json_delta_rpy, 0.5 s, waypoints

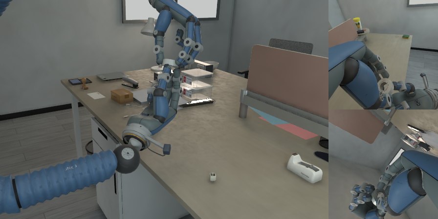R 775 351 384, 7 40 91, 17 90 -41, 20, tips 27 53 197, 42 100 200, 11 97 198, -19 66 95. L 781 370 428, -7 -39 -92, -98 19 -1, 46, tips 26 -34 198, 42 -105 200, 11 -107 199, -18 -69 90. Camera 968 -557 625, -21 91 -37, 97 23 2

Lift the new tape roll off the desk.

{"right": {"position": {"x": 0.0, "y": 0.2, "z": 1.7}, "rotation": {"roll": 0.0, "pitch": 0.0, "yaw": -0.1}, "grip": 0.15, "thumb": {"thumb_x": 0.0, "thumb_y": -2.0, "thumb_z": 1.6}, "index": {"index_x": -0.2, "index_y": -2.1, "index_z": 0.2}, "middle": {"middle_x": 0.0, "middle_y": 1.8, "middle_z": 1.3}, "ring": {"ring_x": 0.0, "ring_y": -1.4, "ring_z": 12.0}}, "left": {"position": {"x": -0.7, "y": -2.4, "z": -6.9}, "rotation": {"roll": 0.0, "pitch": 0.0, "yaw": 0.1}, "grip": 0.20, "thumb": {"thumb_x": 1.2, "thumb_y": -14.7, "thumb_z": -1.8}, "index": {"index_x": -0.9, "index_y": 8.5, "index_z": -2.0}, "middle": {"middle_x": -0.1, "middle_y": 6.4, "middle_z": -1.9}, "ring": {"ring_x": 0.0, "ring_y": 0.0, "ring_z": -0.1}}}
